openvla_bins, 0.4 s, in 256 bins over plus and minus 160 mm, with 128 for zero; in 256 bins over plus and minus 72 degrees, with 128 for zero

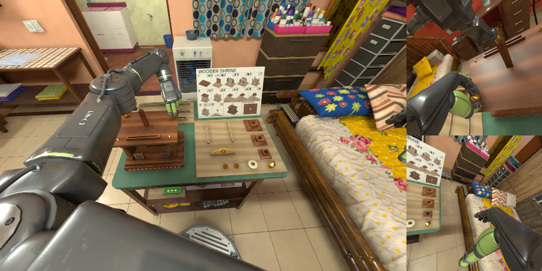R 425 3 304, 0 64 77, 55 -64 54, 96, tips 15 -12 123, 21 106 124, 4 106 125, -13 107 122, -28 104 102. L -150 -113 664, 1 64 77, -40 -71 58, 17, tips 16 -31 124, 23 -62 124, 7 -63 125, -10 -42 56, -22 -42 51. Base. Head 18 50. Camera 1418, 0 -64 -77

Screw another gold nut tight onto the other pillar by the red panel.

128 128 128 128 128 128 255 128 128 128 128 128 128 128 128 128 128 128 128 128 128 128 127 127 127 128 130 130 5 128 128 128 128 127 129 128 128 128 128 127 127 128 128 128 128 128 128 128 128
